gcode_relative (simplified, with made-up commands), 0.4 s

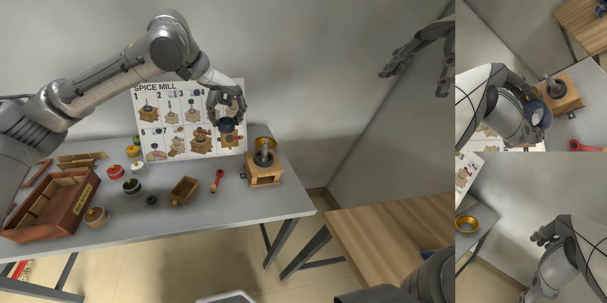R 442 -497 353, -1 0 -100, 100 0 -1, 104, tips 9 -10 133, 25 112 135, 7 113 135, -11 113 131. L 541 -88 233, 0 1 -100, -15 99 1, 43, tips 14 -21 134, 26 -80 135, 7 -80 135, -11 -46 61. Base. Camera 136 -17 491, 72 -13 -68, -18 -98 0

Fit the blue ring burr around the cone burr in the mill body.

T2 G91 G1 X-19.3 Y-83.9 Z16.0 A0.4 B0.1 C-5.8 S28.3
T2 M100 (thumb) 0.0 1.1 0.2
T2 M100 (middle) 0.1 -0.9 0.0
